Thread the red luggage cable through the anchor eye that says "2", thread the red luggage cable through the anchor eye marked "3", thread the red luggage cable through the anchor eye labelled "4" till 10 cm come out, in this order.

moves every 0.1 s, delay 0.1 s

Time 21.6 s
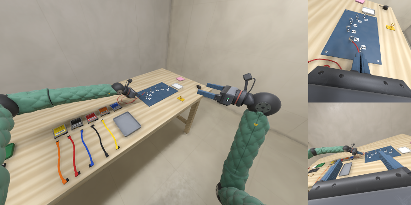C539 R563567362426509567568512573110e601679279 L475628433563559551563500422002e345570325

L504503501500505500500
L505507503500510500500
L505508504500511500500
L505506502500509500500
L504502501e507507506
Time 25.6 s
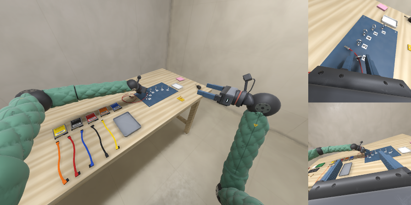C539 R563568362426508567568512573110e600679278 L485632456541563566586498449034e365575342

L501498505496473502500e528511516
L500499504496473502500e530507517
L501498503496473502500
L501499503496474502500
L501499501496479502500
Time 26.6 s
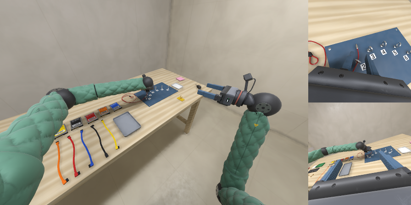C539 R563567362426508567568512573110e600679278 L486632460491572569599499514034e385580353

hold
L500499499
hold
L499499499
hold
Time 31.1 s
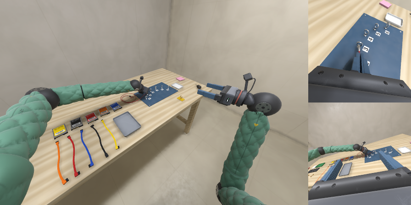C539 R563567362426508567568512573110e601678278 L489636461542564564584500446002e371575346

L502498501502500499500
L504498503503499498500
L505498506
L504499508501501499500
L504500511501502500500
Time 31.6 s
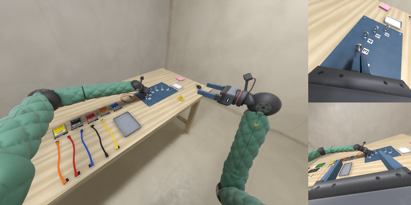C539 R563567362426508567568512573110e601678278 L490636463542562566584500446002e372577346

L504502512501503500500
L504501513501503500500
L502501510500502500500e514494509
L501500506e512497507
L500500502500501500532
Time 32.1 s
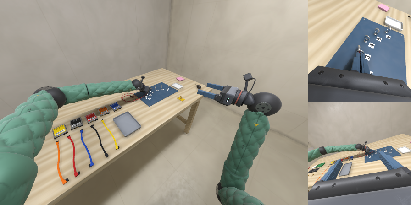C539 R563567362426508567568512573110e601678278 L492637470545561565582500443002e376575349

hold
L499499499500500500500
hold
hold
L501498498
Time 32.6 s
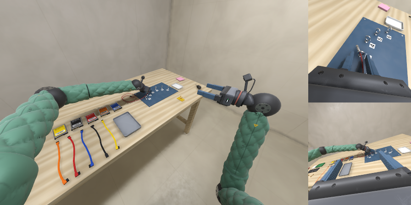C539 R563568362426508567568512573110e600679278 L492638470546562564582500442034e377576349

L501497498
L500492498
L500486499500499500500
L502483502496493502500
L504485504492487504500
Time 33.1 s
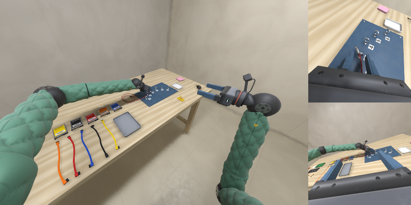C539 R563568362426508567568512573110e600679278 L492635470545562565582500443034e377575349

L506490506489483506500e533487519
L506496506489482506500e537488520
L505498504492486505500
L502499502495492503500
L500498500497496501500
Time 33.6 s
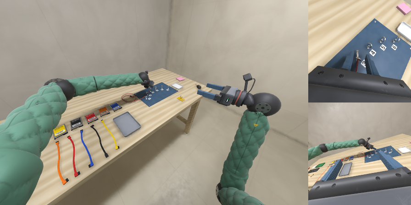C539 R563568362426508567568512573110e600679278 L494632473522575562594500467034e387568356

hold
hold
hold
hold
L500499499
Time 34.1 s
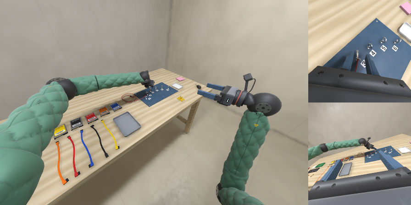C539 R563568362426508567568512573110e600679278 L494632473520577561595499469034e390568357

L501499499
hold
hold
L500498499
hold
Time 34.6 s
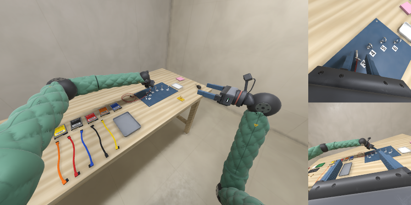C539 R563568362426508567568512573110e600679278 L495632473520577561595500469034e390568357

hold
L499502502502497500500
L499506505503493500500
L499510508504490499500
L499510510505489499500
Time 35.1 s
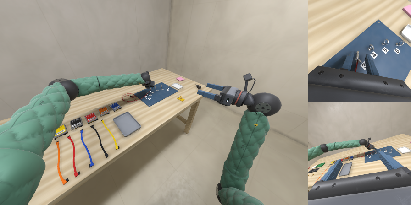C539 R563568362426508567568512573110e600679278 L494634475516575564597500475034e391569357

L499509510505490499500
L499506507504492499500
L499503503502495499500
L499500500501498500500
hold
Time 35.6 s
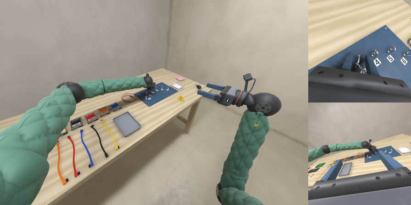C539 R563568362426508567568512573110e600679278 L494638479508571570599499489034e396574358

L499498499501500500466
L499498499500500500500
L499499499
hold
hold
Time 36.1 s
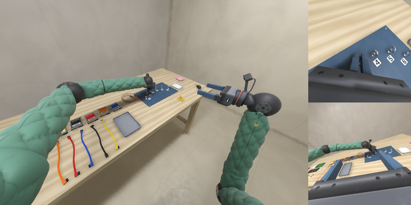C539 R563568362426508567568512573110e600679278 L494639479508571570599500489006e396574358

hold
hold
hold
hold
hold
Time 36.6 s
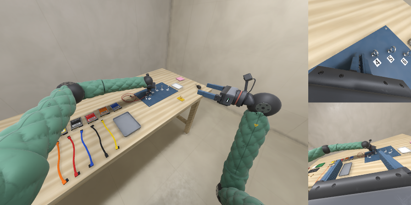C539 R563568362426508567568512573110e600679278 L494639479508571570599500489007e396574358

L499498499
hold
hold
L500498505
L502498512500501500500
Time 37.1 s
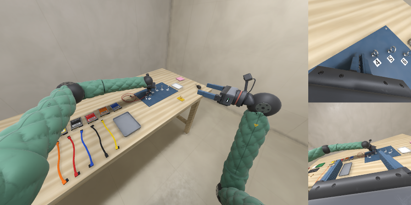C539 R563568362426508567568512573110e600679278 L494638479508571570599500489007e396574358

L505499520500503500500e522502507
L507499523500504500500e526502508
L507498521501504500500e526504508
L505498516501503500527
L502499507
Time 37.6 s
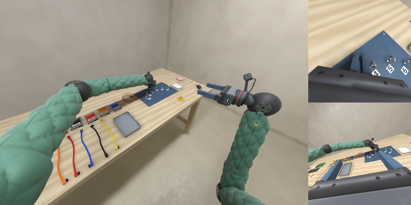C539 R563567362426508567568512573110e600679278 L497639490512571570599500484007e403573361

L500498502
hold
L499497499
L499492499
L499486497
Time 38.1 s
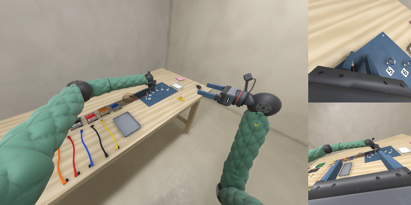C539 R563567362426508567568512573110e600679278 L497638491512571570598500483034e405574362

L497481490498497500500
L494482481497494500500
L492488472495491500500
L491495467495489501500e493496498
L493499474496491501500e497497499
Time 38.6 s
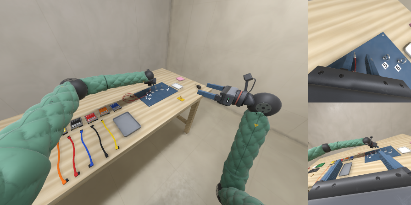C539 R563567362426508567568512573110e600679278 L495632483506574567600499492034e401570361

L496500483497494500500
L498500492498497500500
L499498496
hold
hold
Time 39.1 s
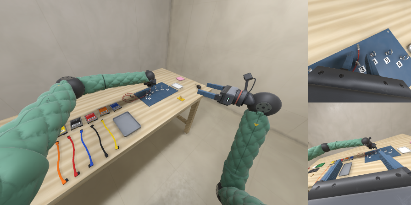C539 R563567362426508567568512573110e600678278 L494631477500576565600500500034e398567360

hold
L499503501500498500500
L499507504500497500500
L499512506500496500500
L498513506500496500500
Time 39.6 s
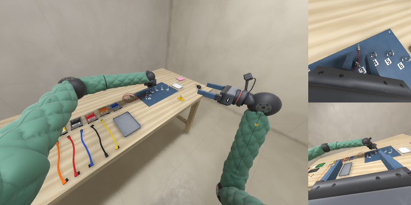C539 R563567362426508567568512573110e601678278 L493634478498576564600500503034e400568360

L498512505500496500500
L498508504500496500500
L499503502
L499500500
hold
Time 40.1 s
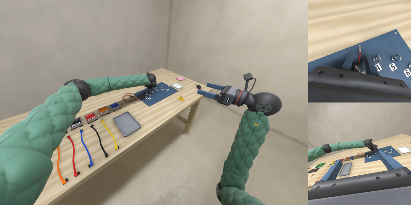C539 R563567362426508567568512573110e600678278 L493639481494577564600500509034e404572361

L499498499500500500466
L499498499
L500499499
hold
hold
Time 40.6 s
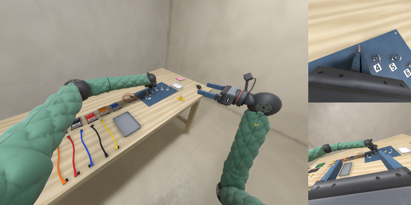C539 R563567362426508567568512573110e600678278 L493639481494577564600500509002e404572361

hold
L500498498501505499500
L501497498502510499500
L502496497502518499500
L504496495503525499500
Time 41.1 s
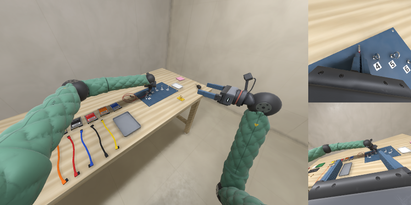C539 R563567362426508567568512573110e600678278 L494639480501576565600500499002e401572361

L504496494503529498500e481502493
L505496494503529497500e483501493
L505494493504530497500
L505496492504530498500
L505495493504528498500e494501497
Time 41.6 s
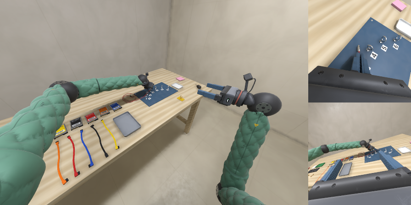C539 R563567362426508567568512573110e600678278 L496637478536571560587499450002e390572357

L504495493503526498500
L503495493502523498500
L503496493502519498500
L502497495502513499500
L500497497501507499500
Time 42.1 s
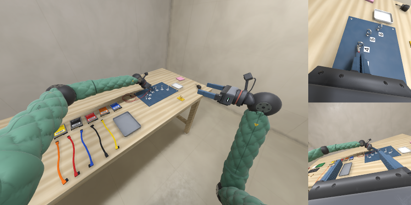C539 R563567362426508567568512573110e601678278 L498636475559567545561499420002e386575354

L501498497500503500500
hold
hold
hold
hold
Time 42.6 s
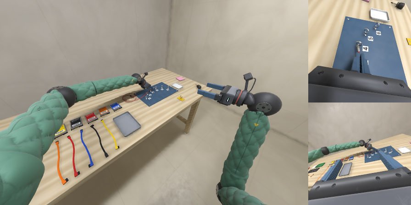C539 R563567362426508567568512573110e601678278 L499636475561567542557500418002e386578354

L499498499
L500498499
hold
L501498499
hold
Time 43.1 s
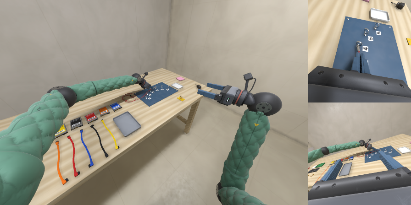C539 R563567362426508567568512573110e601678278 L499636475561567542557500418002e386578354

hold
L500498499501501500500
L501497498501503498500
L501497498502505497500
L502498500
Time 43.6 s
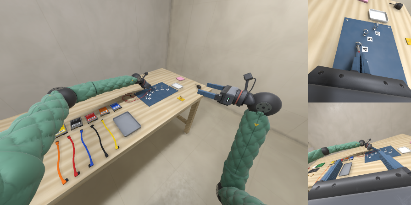C539 R563567362426508567568512573110e601678278 L499635475563566541555500416002e386579354

L504498503501502499500
L507499505501501499500
L507500505
L507500508501500499500
L508500510501500498500
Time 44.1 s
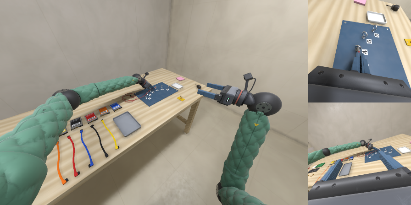C539 R563567362426508567568512573110e601678278 L502636477566564540552500415002e389582354

L509502510501500498500
L507501508
L503499505501499499500
L501498501501499499532
hold
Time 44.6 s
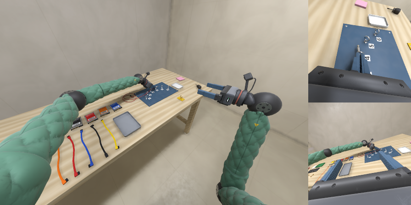C539 R563567362426508567568512573110e601678278 L505637482567562541553500415002e395585356

L500498499
hold
L500497499
L499492499
L500486499499499501500
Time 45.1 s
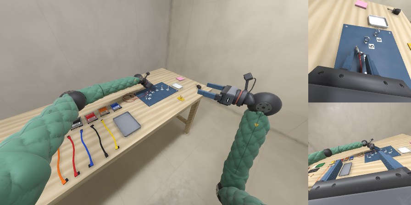C539 R563567362426508567568512573110e601678278 L505637482567561542553500415034e395585356

L503483501497493504500
L506484502494486507500
L508490503492481510500
L507496504492481510500
L504498503494486507500
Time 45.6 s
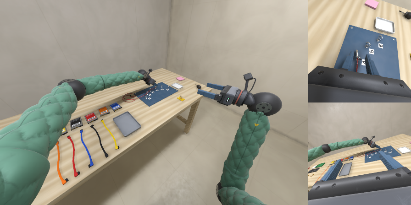C539 R563567362426508567568512573110e601678278 L507631483551572548569499428034e398571360

L501499501497491504500
L499498499499495502500
L500498498499498501500e512500503
Re497500499
hold
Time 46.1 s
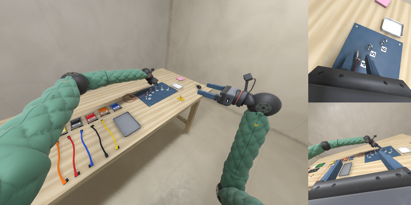C539 R563568362426508567568512573110e600679278 L508632484541577549577499437034e404564362

hold
L499497500
hold
L500502501500499500500
L502506504500497500500
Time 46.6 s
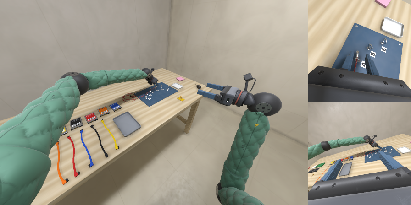C539 R563567362426508567568512573110e600679278 L508632484541577549577500437034e405563362

L504511507500496500500
L504511508501495500500
L503510508501495500500
L502508506500496500500
L501504502
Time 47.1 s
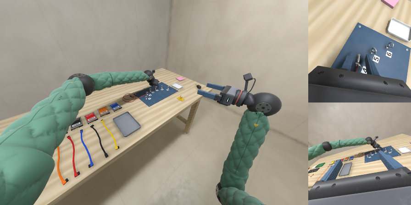C539 R563567362426508567568512573110e600679278 L510638489537577553582500443034e410565364

L501500499500499500500
L499498499
L499498499501500500466
hold
L499499499500500500500
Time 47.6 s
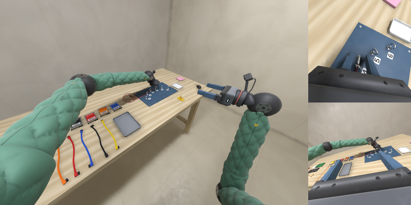C539 R563567362426508567568512573110e600679278 L510639489536576553583500444031e412566364

hold
L499498498
hold
hold
hold
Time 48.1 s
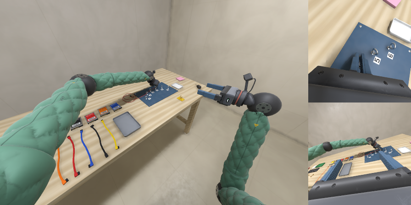C539 R563567362426508567568512573110e600679278 L510639489536577553583500444006e412566364

hold
hold
L498498498
hold
hold
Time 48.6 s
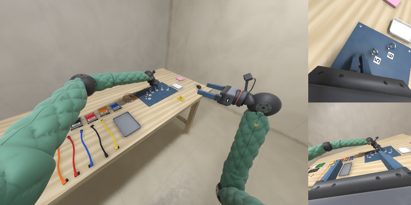C539 R563567362426508567568512573110e600679278 L510639489536577553583500444006e412566364

hold
L503497498500504500500
L507497497501510499500
L511497493501518499500
L513497489502524498500
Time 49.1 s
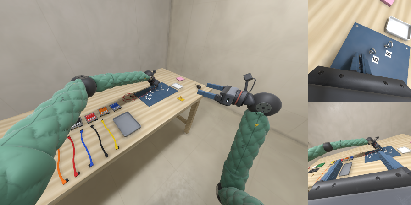C539 R563567362426508567568512573110e600679278 L512639489541576550577500436006e412568364

L513497483502527497500
L512498480501528497500
L515499479501528497500
L521500479501526497500
L528501483501519496500
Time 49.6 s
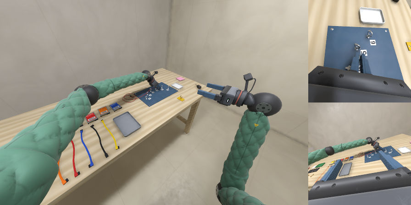C539 R563567361426508567568512573110e601679278 L519638481563573527539500408006e412580362

L533502488501512496500
L537503490501509496500
L535502492501507496500
L528501493501505497500
L520501494500504497500
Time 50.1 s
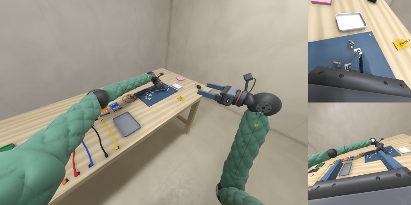C539 R563567361426508567568512573110e600679278 L535640476572568514519500402007e424587363

L511500497
hold
hold
hold
hold
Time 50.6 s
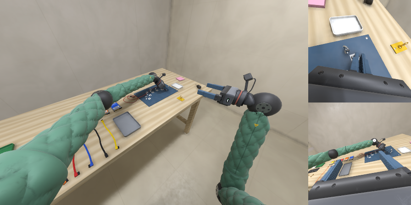C539 R563567361426508567568512573110e600679278 L539641475573567512517499401007e429589363

hold
L499498498
hold
L499498499501500500519
hold
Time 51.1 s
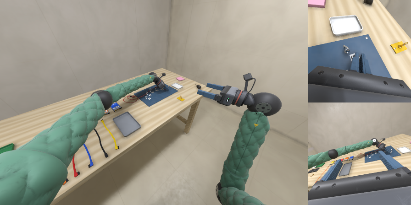C539 R563567362426508567568512573110e600679278 L539641475573567512517500401007e429589363

L500498498500500500500
hold
L499496499
L498491499
L499484499
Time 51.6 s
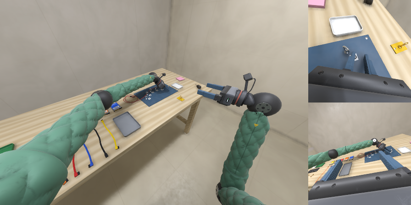C539 R563567362426508567568512573110e600679278 L539640475573567512517500401026e429589363

L499474499
L499465496500499500540
L495460489500496499540
L491462481501492499540e468481499
L486466474501488499540e457479496
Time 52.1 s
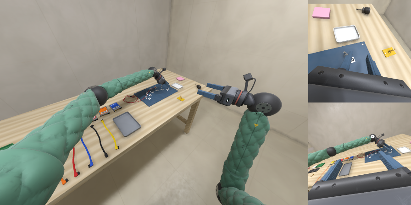C539 R563567361426508567568512573110e600679278 L538626473573567515521500402051e423582364

L485469469501486498540e454476493
R499499499 L485473467500485498530
L487476470500487498500
L492483478500491499500
L495490486500495499500
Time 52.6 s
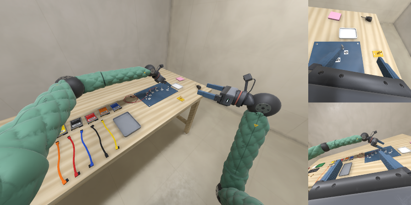C539 R563568362426508567568512573110e600679278 L532612458569564533543500410110e398567360

L497495493
L498498497
hold
hold
hold
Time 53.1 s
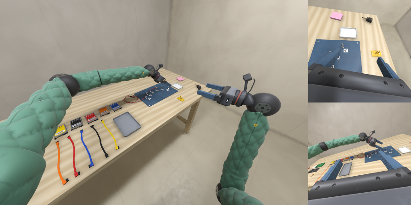C539 R563568362426508567568512573110e600679278 L531611456568564535546500411110e394563359

hold
L500498499
L501498500
hold
hold
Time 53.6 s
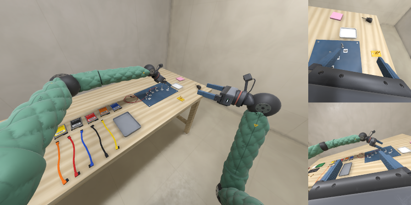C539 R563568362426508567568512573110e600679278 L531611457568564535546500411110e394564359

hold
L492500496500497500460
L484502494500494500460
L470505491500490500460
L457509488499485500460
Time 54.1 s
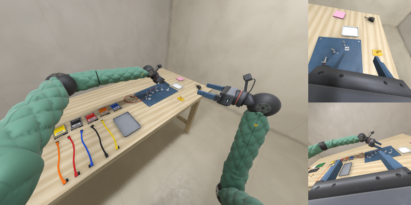C539 R563568362426508567568512573110e600679278 L527612455566564539551500414076e392562358

L445512485499481501460
L441514483499480501460
Re499500502 L439514482499478501500e460508477
L440515482499478500500e464514477
L441514482499478500500e466518476
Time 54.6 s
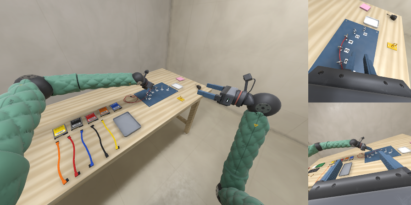C539 R563567362426508567568512573110e600679278 L499619447548566558578500437024e371560347

L441515482499479501500e469519476
L443515483500480501500e471517476
L449516484500482501500e478515480
L463518489499487501500
L477520493499493501500
